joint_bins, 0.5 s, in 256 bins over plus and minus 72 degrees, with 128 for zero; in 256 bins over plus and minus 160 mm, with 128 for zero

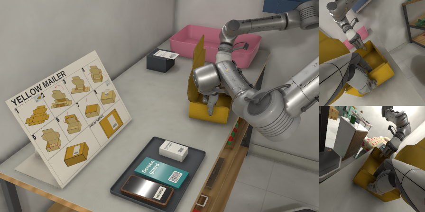R joints 36 36 -45 76 90 -69 -77, 588 -182 827, -1 7 -100, -19 98 7, 0, tips 18 45 134, 17 67 134, 7 50 67, -11 47 60. L joints 30 30 -54 94 61 -51 -31, 553 46 829, 1 -6 -100, -19 98 -6, 2, tips 17 -39 132, 20 -66 135, 7 -48 70, -11 -45 62. Torso joints 881. Base. Camera 210 1111 1512, 40 -75 -52, -88 -48 2

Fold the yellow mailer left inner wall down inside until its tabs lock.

128 128 128 128 128 128 128 0 128 128 128 128 128 128 128 128 128 128 128 128 128 128 128 128 128 128 128 0 129 125 126 128 130 126 128 128 126 128 127 126 128 128 128 128
